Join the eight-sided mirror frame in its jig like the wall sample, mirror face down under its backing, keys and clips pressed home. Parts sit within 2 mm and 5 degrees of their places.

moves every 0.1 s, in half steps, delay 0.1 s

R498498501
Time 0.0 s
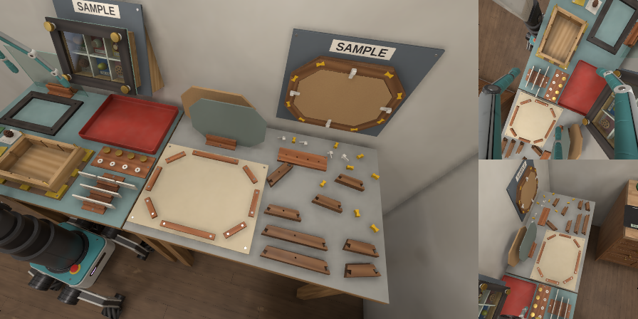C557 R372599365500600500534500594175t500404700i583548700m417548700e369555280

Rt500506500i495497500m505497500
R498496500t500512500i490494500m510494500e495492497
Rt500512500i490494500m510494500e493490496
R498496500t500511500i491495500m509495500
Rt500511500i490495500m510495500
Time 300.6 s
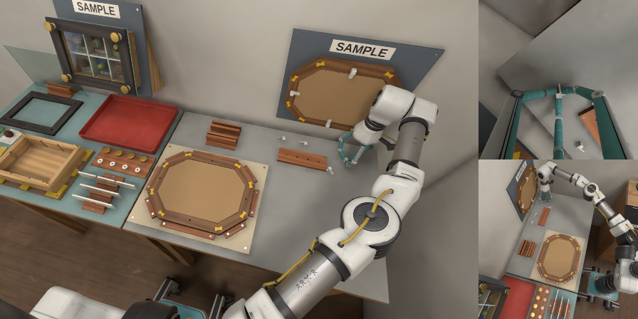C557 R606683368501600504402502481011t500490699i510506699m488508699e567615283

R419438457500556500500e526450436
R389446442499576502500
R370464431499592502500
R356482425499602502500t500507498i492497497m509492496
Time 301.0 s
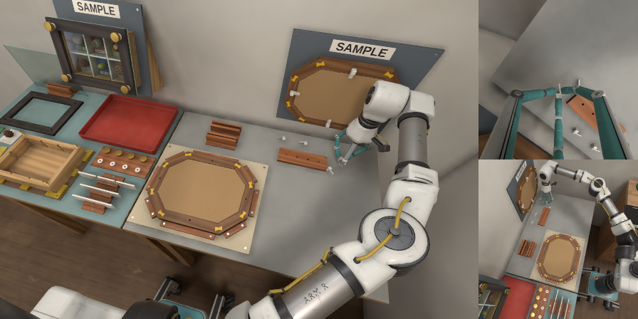C557 R595675362502600504400502507011t500490699i510506699m488508699e571608272

R352492424499606502500t500508498i491496497
R352502424499604502500m510491496
R358512426499600502500e514494456
R376532436499588502500t500508497m510492496e510500469
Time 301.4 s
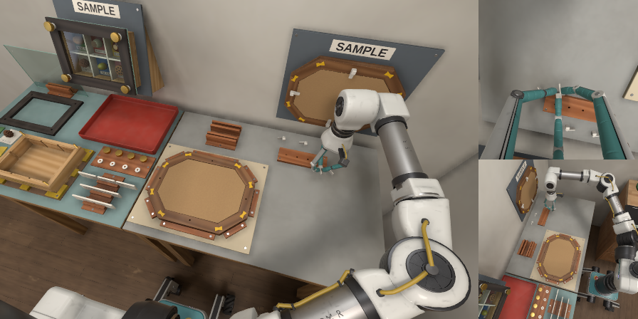C557 R573673351504600502419502559011t500490699i510506699m488507699e575604260

R399548448499572502500e507504482
R433550464499550502500
R459542478500530503500
R479526487
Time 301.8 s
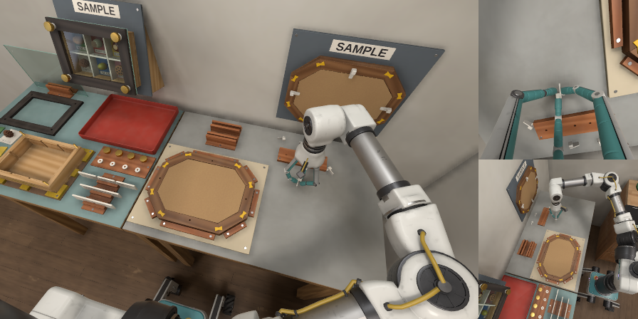C557 R556679342504600500450502587011t500490699i510506699m488507699e577603256

hold
hold
hold
hold
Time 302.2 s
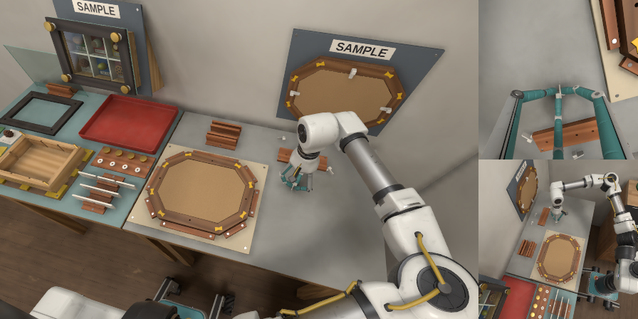C557 R554683341503600500456501590011t500490699i510506699m488507699e577605255

hold
hold
R500498500
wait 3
Rt500506498i494497498m508494497
Rt500502499i498499499m503498499
Rt500499500i501500500m499500500
Rt500499500i501501500m499501500
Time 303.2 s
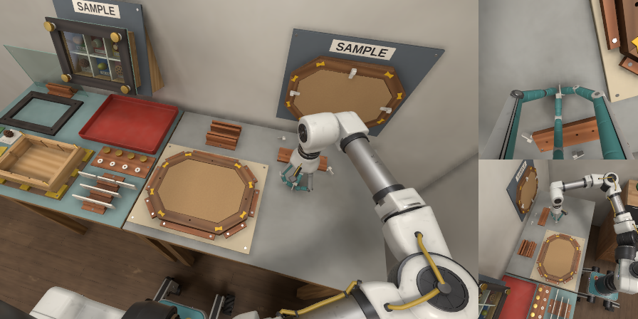C557 R554683341503600500456501590011t500490699i510506699m488507699e577605255

Rt500498500i502501500m498501500
Rt500498500i502502500m498501500
Rt500492500i505503500m495503500
Rt500491500i507504501m493503500
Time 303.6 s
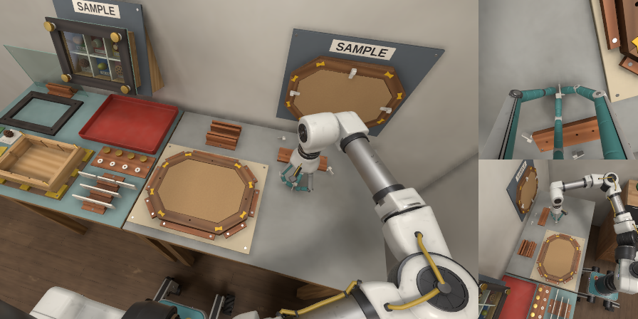C557 R554683341503600500456501590015t500488699i512507699m486508699e577605255

Rt500491500i508504501m494503500
Rt500497500i507503501m498501500
R497496500t500501500i506503501m502499500
R497490500i505502501
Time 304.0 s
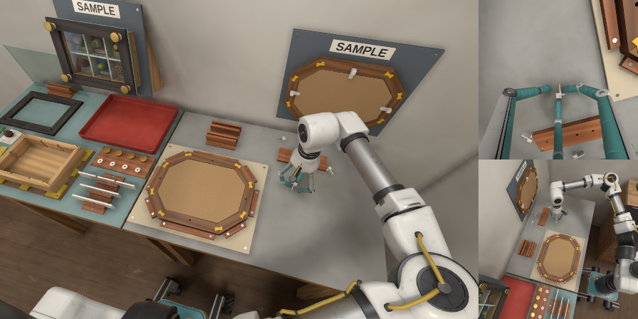C557 R554683341503600500456501590031t500478699i517510699m480512699e577605255

R497482500i504502501
R498472499i501501501
R497464497i496498500
R498462499502492501500
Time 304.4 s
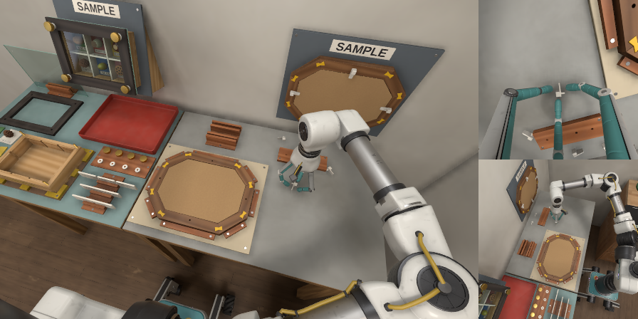C557 R554681341503600500456501590031t500480699i522513700m482510699e577604255

R500462497502482504500
R504468495503462508500
R508476494507442514500
R512486492513420519500
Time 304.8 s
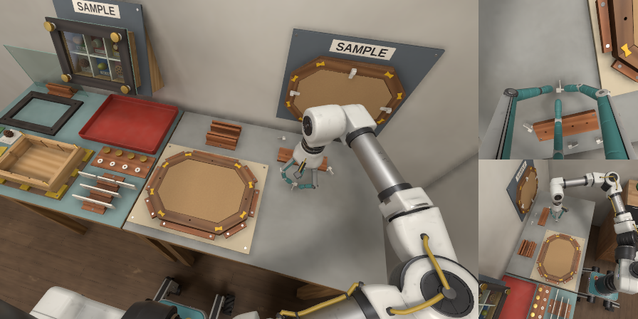C557 R554675341501600501448499586028t500480699i518510700m482510699e577604254

R513494490519406521500e522538456
R515498492524398521500
R515498492530394520500
R515498492534392519500
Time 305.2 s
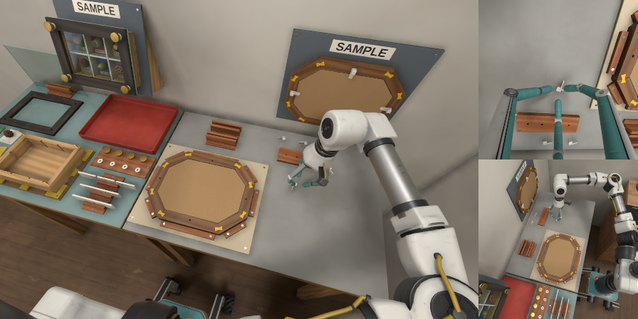C557 R556674340488599507416486553028t500480699i518510700m482510699e580609247

R515498492538394517500
R516500490544396514500
R515500489548396512500
R513500490552398510500
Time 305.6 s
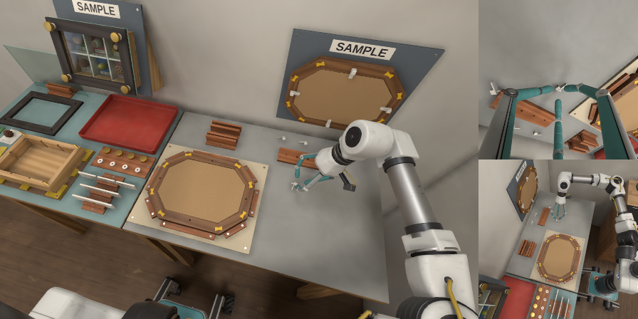C557 R557674340472595515404472494028t500480699i518510700m482510699e583617240

R515500492556400508500
R515500492559404505500e506530465
R513500490563406504500
R513500490568408503500
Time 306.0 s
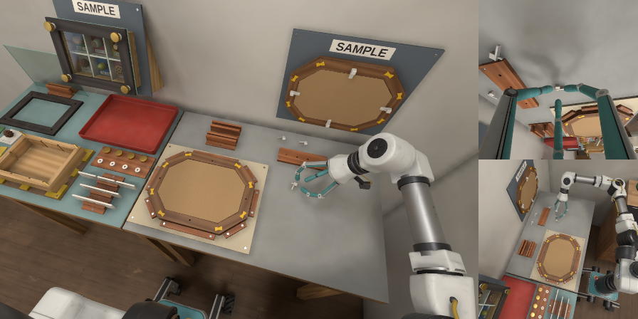C557 R559674339457587522425478438028t500480699i518510700m482510699e585623234

R513502490571410503500
R515502492575414501500
R514502493578418498500
R514502493582422496500
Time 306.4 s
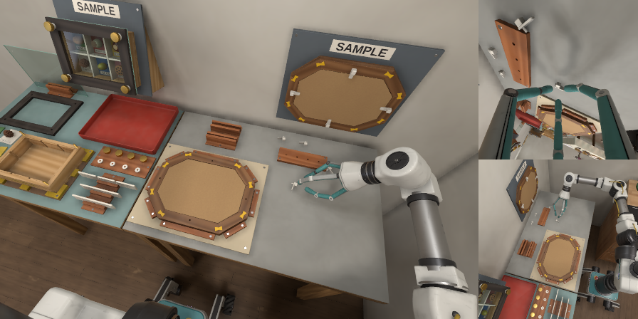C557 R561674338443577528465507407028t500480699i518510700m482510699e585627230

R512502492586424495500
R513502490589428494500
R513502490590430493500
R512502492594436491500
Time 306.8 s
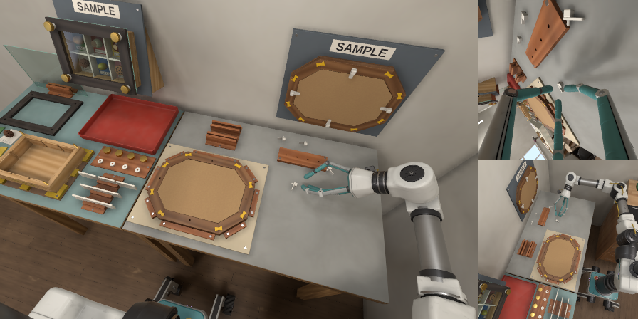C557 R562674338431564533505550413028t500480699i518510700m482510699e585631227

R511504493594440491500
R511506493587450490500
R508508494576460491500e500510503
R505514497555472494500
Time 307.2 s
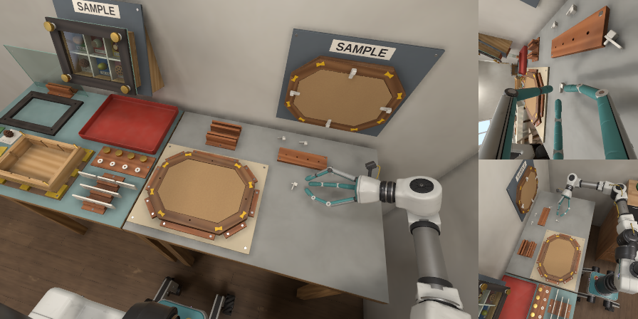C557 R564674337422550537531583454028t500480699i518510700m482510699e585634226

R503518497537482497500
R500514497
R497508497510496498500
hold
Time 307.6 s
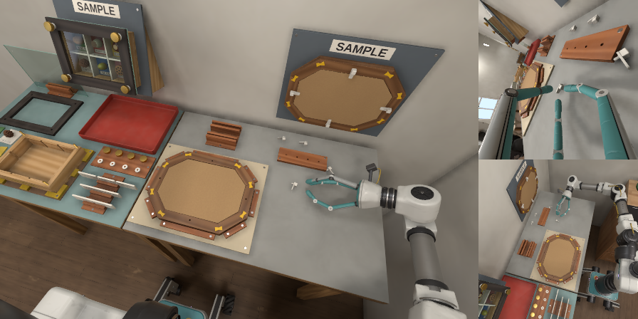C557 R565676337418542538538591480028t500480699i518510700m482510699e585635226

hold
hold
hold
R495500503500498500500
R491502508499494502500
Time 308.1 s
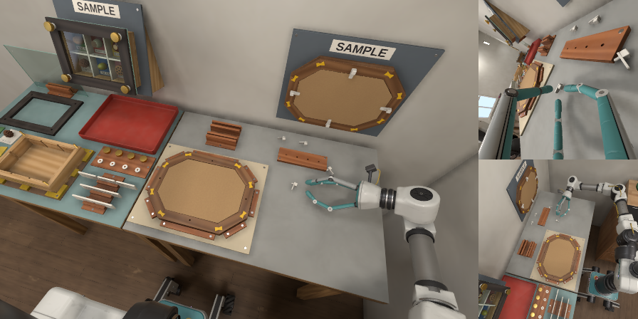C557 R565677337418542539539591482028t500480699i518510700m482510699e586636226

R482506511
R474510515
R463514516
R456516518
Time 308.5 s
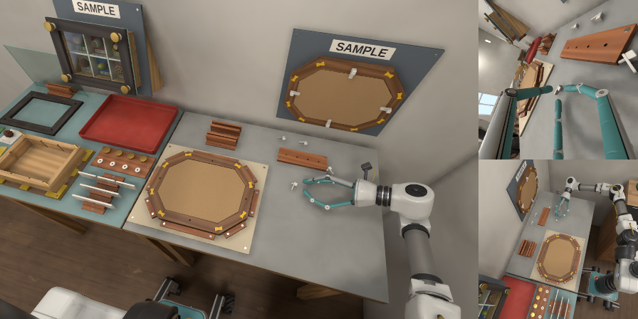C557 R562678338417542536538591483028t500480699i518510700m482510699e586636229

R457516516
R464512511
R476508506
hold
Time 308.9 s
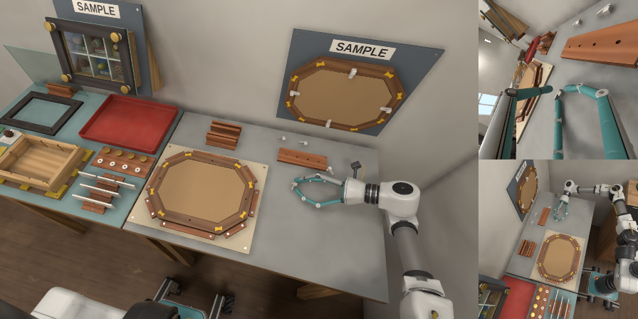C557 R556681341417542536538591483028t500480699i518510700m482510699e586636230

Ri499500500
hold
Ri499502500m501501500
Ri500502500
Rt500502500i497500500m502500500
R497502497t500505500i496499500m504499500
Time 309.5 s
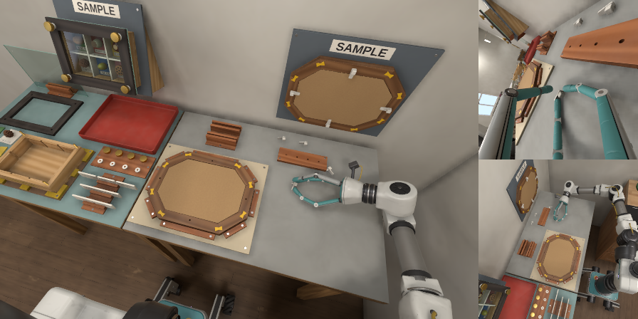C557 R555681342417542537538591483026t500480699i517508699m483509699e586637230

R497504497
Rt500504500i496499500m504499500
R497502500t500504500i496499500m504499500
Rt500504500i496500500
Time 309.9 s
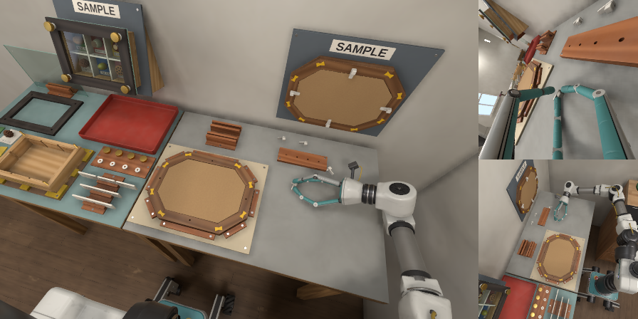C557 R555682341417542536538591483016t500486699i513505699m487506699e586637230

R496498499498500499500t500504500i496499500m504500500
R490484497491502498500t500501500i499501500m501501500
R478466495480504496500t500504498i493498498m506499498
R461436490458510491500t500508497i488495495m512495496
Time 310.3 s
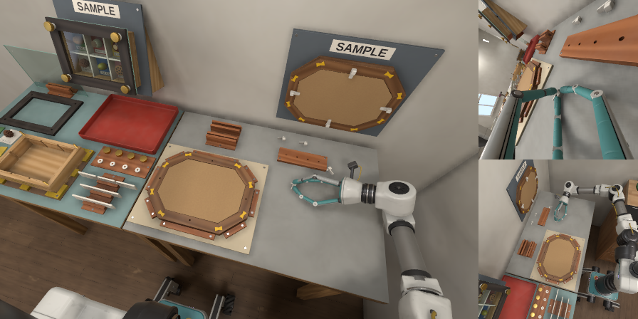C557 R555682341417544536539590480011t500490699i511505699m488505699e586637230

R441414486435516484500t500511495i483492492m517492493
R422416483414526477500i484493493
R408434482398534471500e495442559
R401460481394544464500t500505498m517493493e490434576
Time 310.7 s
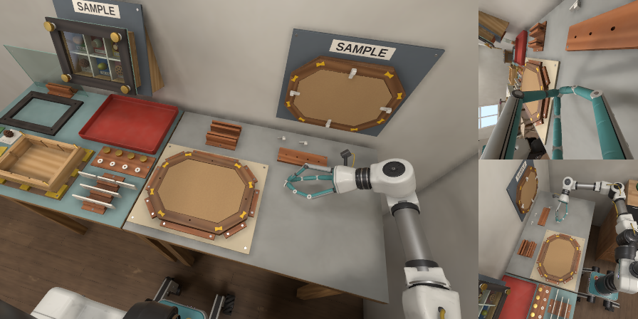C557 R546671339424561524542574447005t500495696i509503698m489504698e585632231

R398476481392550457500i484494494e482426595
R396484480394554452500e472418610
R393488480399558446500m517494494e460412621
R393492480406562441500e448408629
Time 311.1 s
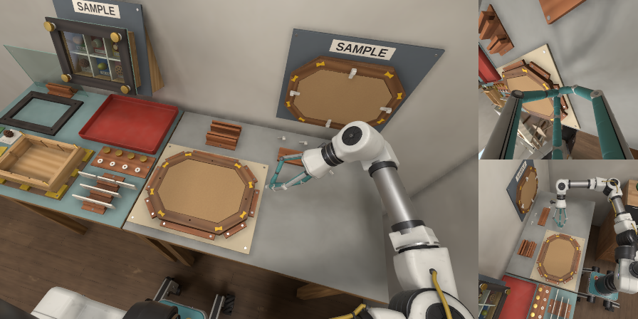C557 R531669334443582499533521408005t500495696i509503698m489503698e583621244

R395496481413562436500
R405498482424556438500
R419502484437548444500m517495494
R442510488457536458500
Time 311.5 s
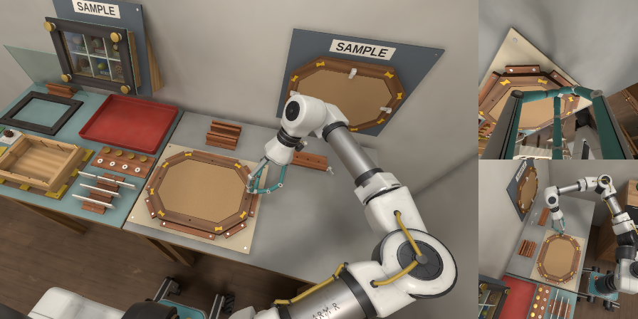C557 R517669330468590471500469405005t500495696i509503698m489503698e574606265

R462516492472524471500m518495493
R480514493
hold
hold
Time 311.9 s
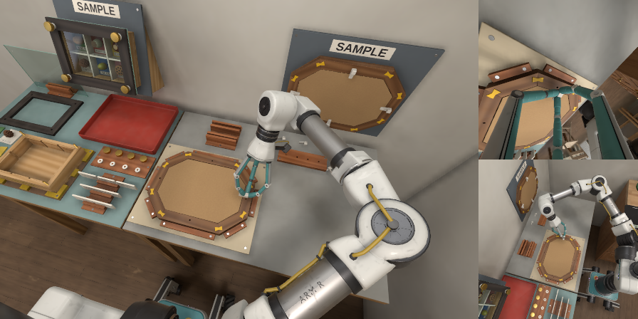C557 R512672328478589460482456412005t500495696i510503698m490504698e567601276

hold
Ri483495493
Rt500505499m518495493
R497500497i483495494
R497502497
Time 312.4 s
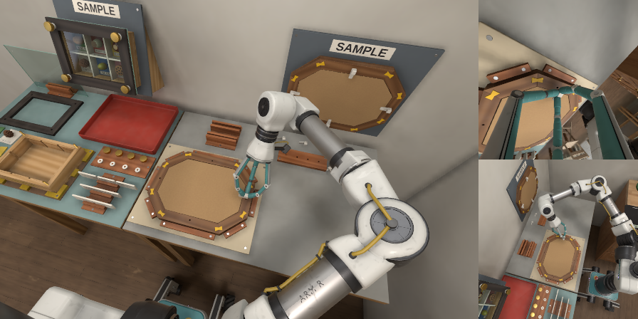C557 R512672328478589460482456412005t500495696i509503698m490504698e567602276

R497506497500498500500
R497506497
R497508497
R497506497i482495493
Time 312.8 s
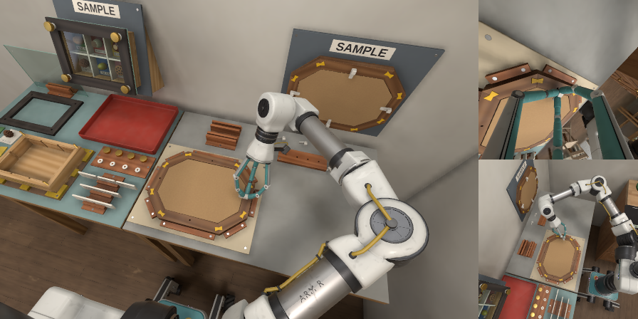C557 R512673328478589460482456412005t500495697i510503698m490504698e567602276

R497506497m518495493
hold
hold
hold
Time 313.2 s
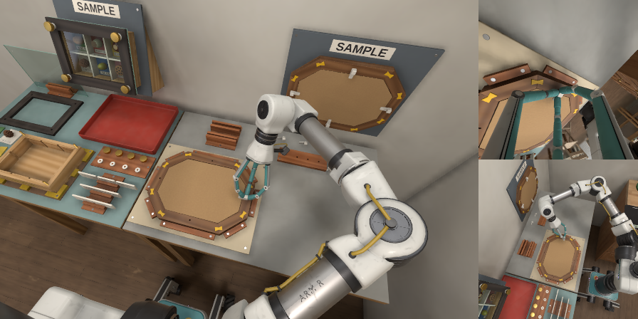C557 R511674328478589460483456412005t500495697i510503698m490504698e567602276

R497502500
Rm518496493
R497502500
Ri482495493
hold
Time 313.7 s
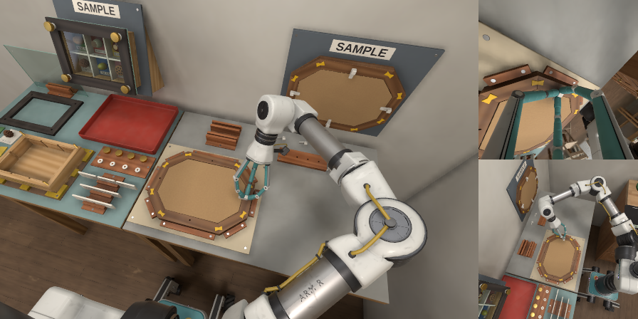C557 R511675328478589460483456412005t500495697i510503698m490504698e567603277

R497498497m518495493
hold
hold
Rt500502499i491498497m509498497
Rt500501500i500500501m500500501
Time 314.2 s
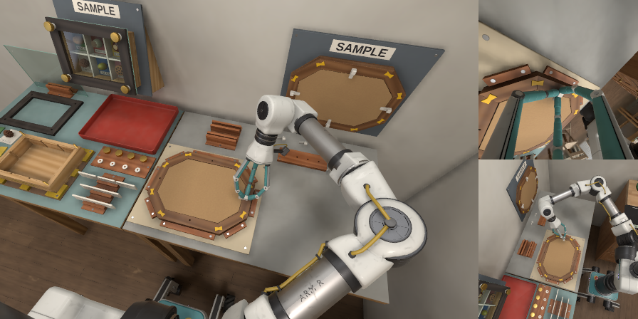C557 R511675328478589460483456412005t500495697i510503698m490504698e567603277

Rt500499500i501501500m499501500
Rt500498500i501501500m499501500
Rt500497500i501501499m499501499
Rt500497500i502501499m498501499
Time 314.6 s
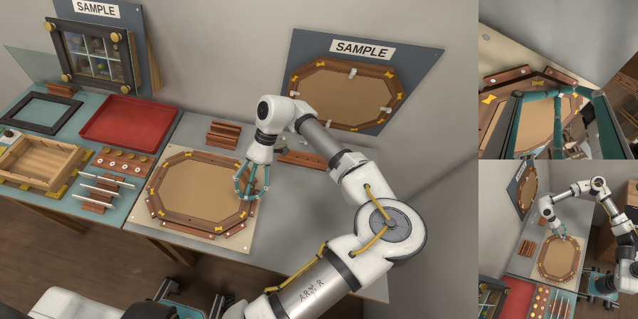C557 R511675328478589460483456412009t500494697i512504699m488505699e567603277

Rt500491501i505504500m495504500
Rt500490502i505504501
Ri503504501m497503501
Rt500493502
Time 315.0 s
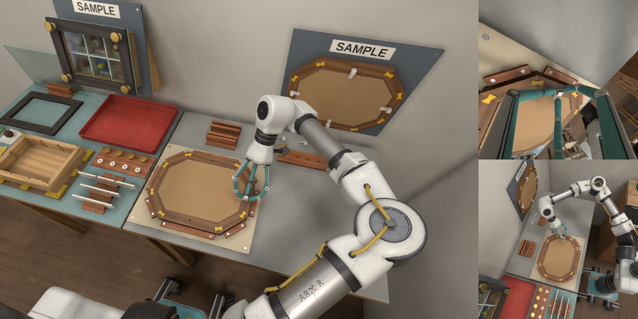C557 R511675328478589460483456412021t500487698i516508699m483509699e567603277

R499492502t500492502
R499478502501502498500t500491502
R505462512502508494500t500491502
R515448529506516487500t500494502e488470498
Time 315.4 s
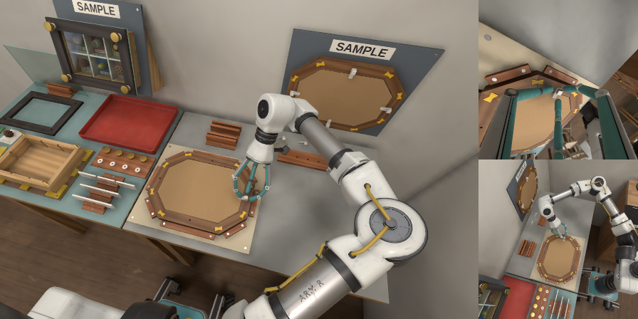C557 R512673328478589460482456412027t500479699i516509699m483510699e567602277

R530448557513532479500t500501500e479458503
R547462587517548470500t500504499
R560476614524564465500t500504499
R570488631530576462500
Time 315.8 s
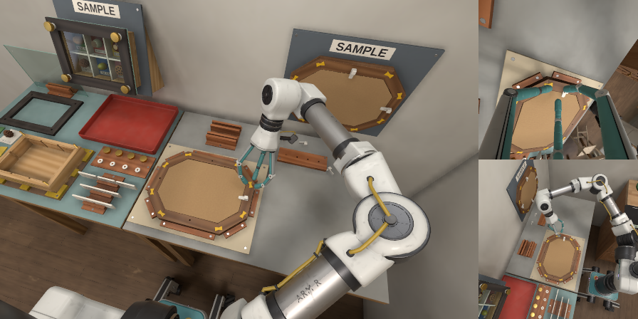C557 R517667338482594469461465415027t500479700i516509699m483510699e564597277

R575492640534582463500e479494524
R578494643537586469500e482500524
R578494643541588474500e482504527
R578496643542588478500
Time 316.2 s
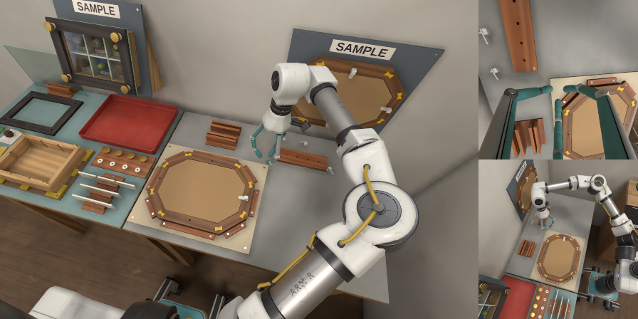C557 R530666362492599492423489437026t500480699i516509699m483510699e560594280

R573498633543582484500
R563500620539572488500e489522528
R550506595533558492500e498530524
R534514565525540495500e501528517
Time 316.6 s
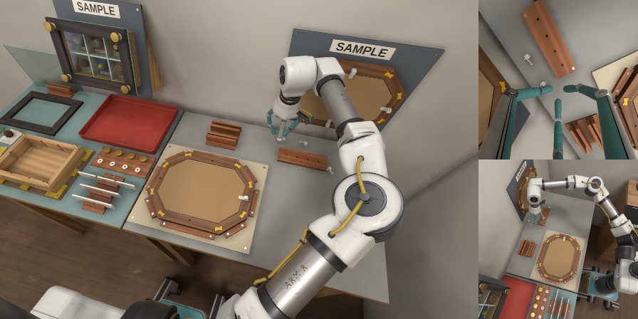C557 R543666385502599515403506476026t500480699i516509699m483510699e557594285

R519516537515524497500
R507512516
hold
hold
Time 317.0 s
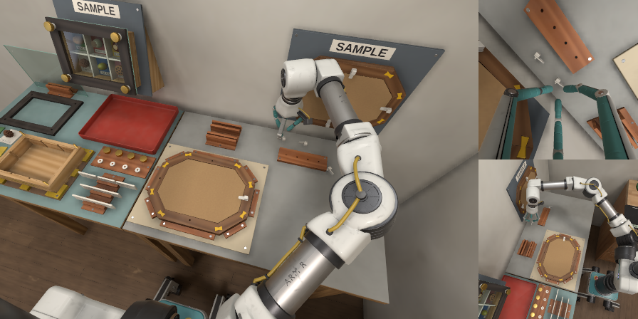C557 R547669392506597522401509491026t500480699i516509699m483510699e557597287

hold
hold
R511502499500498500500
R521508500500496500500
R523518498
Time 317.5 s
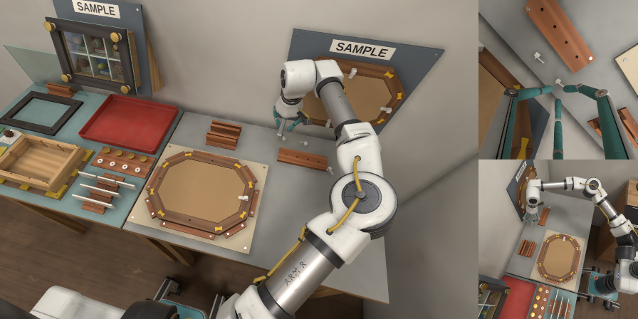C557 R547669392506597523401509491026t500480699i516509699m483510699e557598287

R513530498
R504544498
R500556497
R498554499
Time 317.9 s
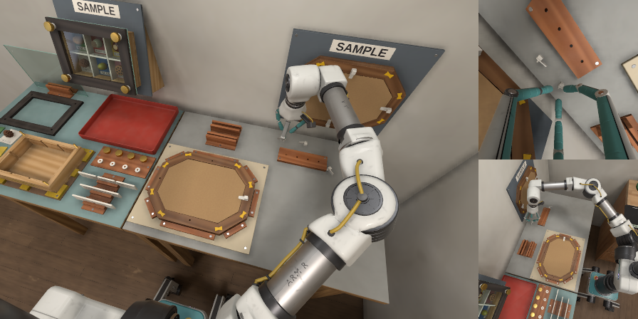C557 R550673392506597523401509489026t500480699i516509699m483510699e559600286

R497542497
R497524497
R497512497
hold
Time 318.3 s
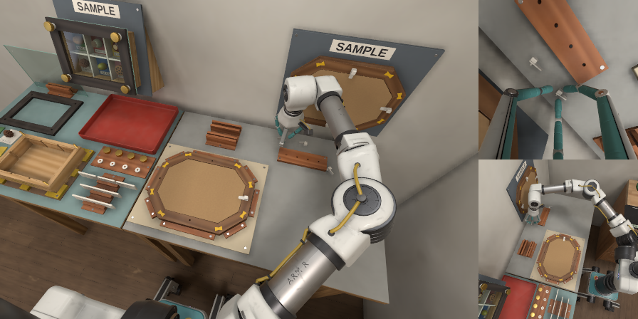C557 R550681392506597523401509489026t500480699i516509699m483510699e560603287

hold
Rt500503500i499499500m502499500
Rt500505500i497498500m504498500
Rt500505500
Rt500505500i497498501m504498500
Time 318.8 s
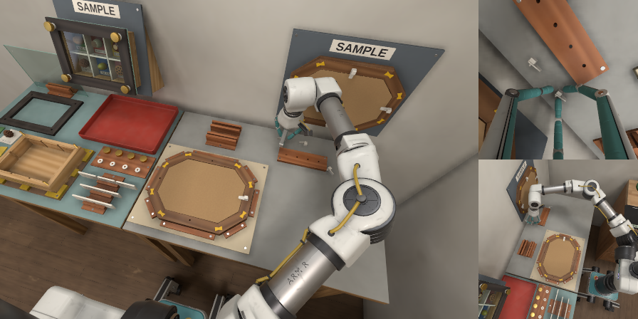C557 R550682392506597523401509489022t500483699i515509699m485509699e560604287

Rt500505500i497498501m504498500
Rt500505500i497498501m504498500
Rt500505500i496498500m504498500
Rt500502499i497498499m503498499
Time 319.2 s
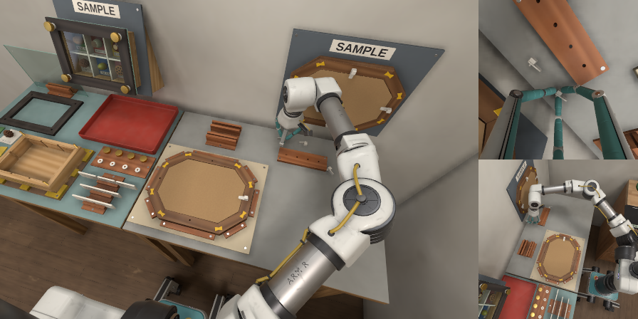C557 R550682392506597523401509489013t500489700i512506700m488507700e560604287

Rt500505497i492496496m508495496
Rt500507497i489494495m512493495
Rt500505498i493497497m508495497
hold
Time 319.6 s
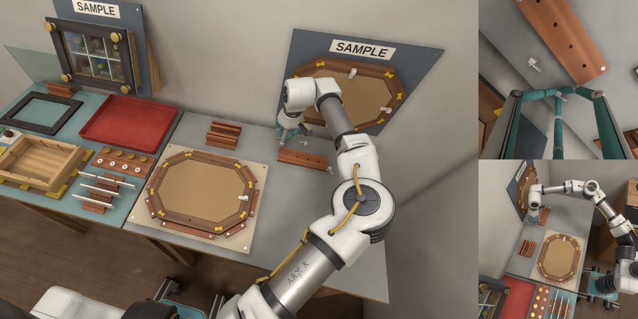C557 R550682392506597523401509489010t500490699i510505699m489506699e560604287

Rt500504499
Ri493498498
hold
hold
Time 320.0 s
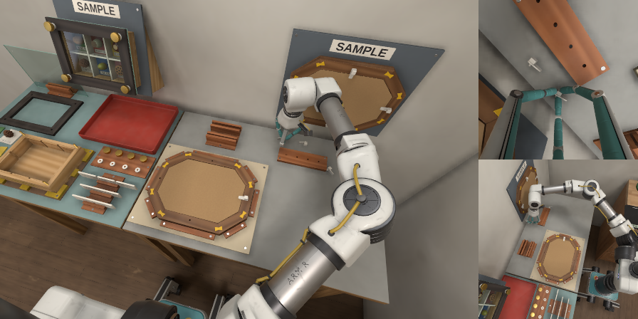C557 R550682392506597523401509489010t500490699i510505699m489506699e560604287

R496482486500492500500
R495468469498480499500
R494448437496460499500
R492438404496438499500
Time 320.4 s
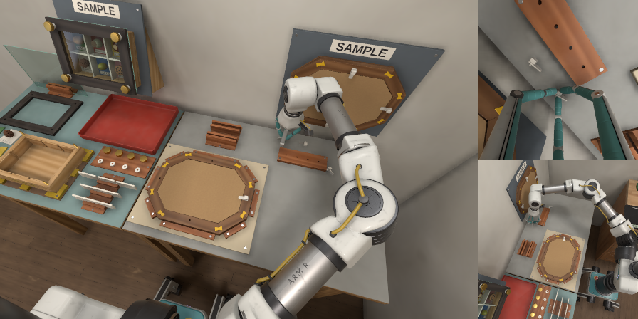C557 R550680391505597523401509486010t500490699i510505699m489506699e561603285

R490448373494418500500e563498399
R488466351496402502500e570514384
R486488341496394502500t500505498i491498497m510495496
R487504342500394503500t500506498i490497497m511494496
